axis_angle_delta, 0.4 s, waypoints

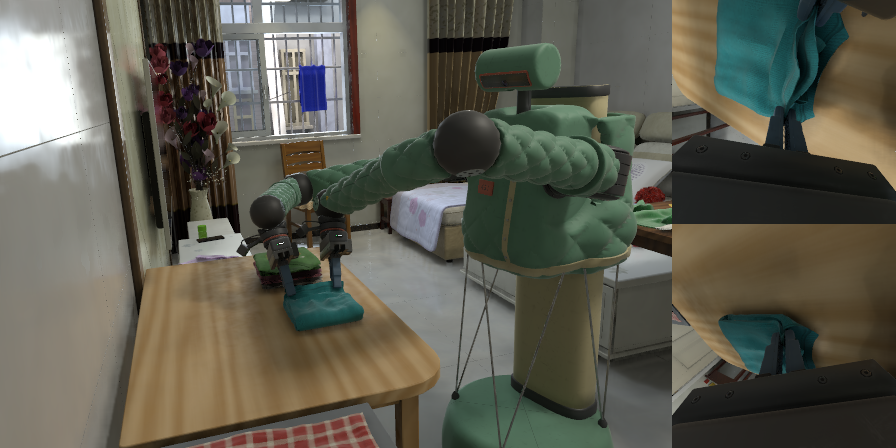R 780 -85 38, 2 52 -85, -25 -82 -51, 6. L 668 -56 38, 25 46 -85, -19 -84 -51, 4. Camera 1297 998 493, -50 -83 -24, -85 53 -5

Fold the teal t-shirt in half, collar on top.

right position: -0.1 -0.2 0.0; rotation: 0.96 -0.26 -0.09 1.0; gripper: 2.2
left position: 0.0 -0.2 0.0; rotation: 0.96 -0.25 -0.14 1.0; gripper: 2.6
